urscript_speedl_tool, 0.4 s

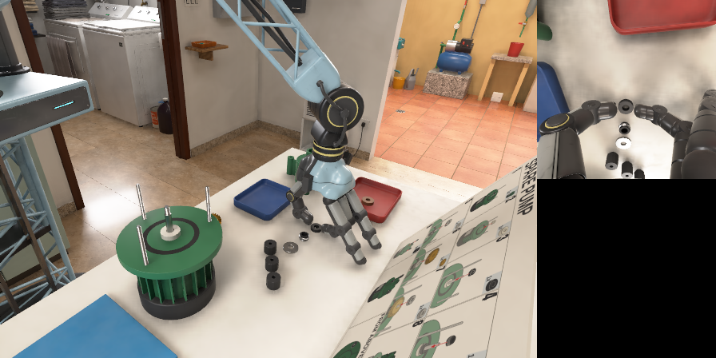R 122 460 579, -1 100 0, 73 0 -68, 25, tips 0 -26 157, 30 122 159, 0 22 159, -30 122 160. Base. Camera 467, 2 51 86, 100 -3 0

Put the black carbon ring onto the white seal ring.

speedl(in_tool([0.000, 0.000, 0.000, 0.00, 0.00, 0.00]), a=5)
rq_move(225)
set_thumb([0.000, 0.012, 0.000])
set_index([0.000, 0.000, 0.000])
set_middle([0.000, -0.015, 0.000])
set_ring([0.000, 0.000, 0.000])
set_base([0.000, 0.000, 0.000])
